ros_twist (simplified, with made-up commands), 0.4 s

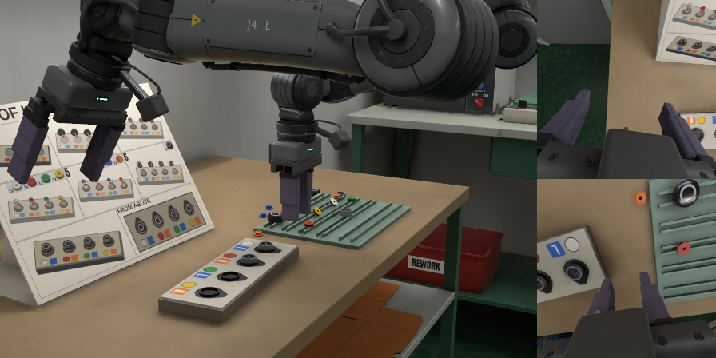R 239 -160 72, -1 0 -100, 0 -100 0, 36. L 326 294 228, 42 11 -90, -12 -98 -18, 94. Base. Camera -308 916 430, 47 -85 -24, -87 -49 0

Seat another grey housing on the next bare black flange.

right_twist: {linear: {x: -0.014, y: -0.230, z: 0.001}, angular: {x: 0.00, y: 0.00, z: 0.00}}
right_gripper: {position: 0.036}
left_twist: {linear: {x: 0.000, y: 0.000, z: 0.000}, angular: {x: 0.00, y: 0.00, z: 0.00}}
left_gripper: {position: 0.094}
cmd_vel: {linear: {x: 0.000, y: 0.000}, angular: {z: 0.000}}
